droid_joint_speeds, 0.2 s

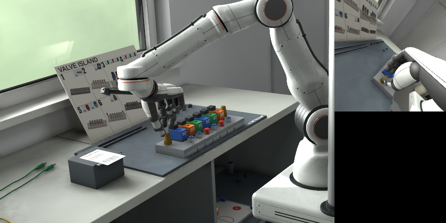R joints -41 15 103 -83 113 89, 511 147 100, 4 -28 -96, 25 -93 28, 23, tips 22 44 177, 34 89 178, 9 89 178, -14 57 94, -31 55 85. Torso joints 403. Base. Camera -564 1422 656, 61 -74 -29, -78 -62 -8

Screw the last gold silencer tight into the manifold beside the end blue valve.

[-0.05, -0.74, 0.84, 0.16, -1.52, -0.72, 0.83, 0.000, 0.000, 0.000, 0.000, 0.000, 0.000, 0.000, 0.000, 0.000, 0.000, 0.000, 0.000, 0.000, 0.000, 0.000, 0.000, 0.000, 0.000, 0.00]
